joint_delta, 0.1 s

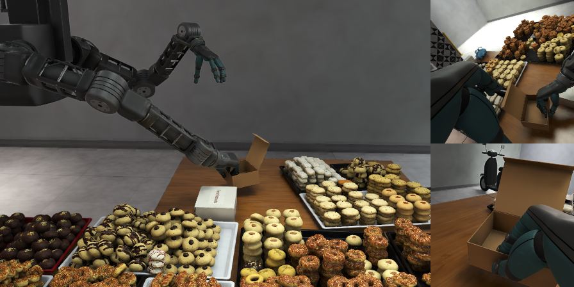R joints 79 10 -132 50 43 17 94, 676 16 829, -3 54 -84, 87 43 24, 0, tips 15 37 125, 21 50 125, 4 49 125, -13 47 122. L joints 51 33 -23 102 61 -89 6, 589 172 1152, 3 -17 -99, -82 55 -12, 96, tips 15 12 123, 21 -106 124, 4 -106 125, -13 -107 122. Torso joints 382. Base. Camera 808 -1523 1377, -11 96 -27, 99 11 -1

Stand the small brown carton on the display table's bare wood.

R491487508513506414545500t501506499i500501500m500499500r500499500 L501500500499500499500500 B500500500
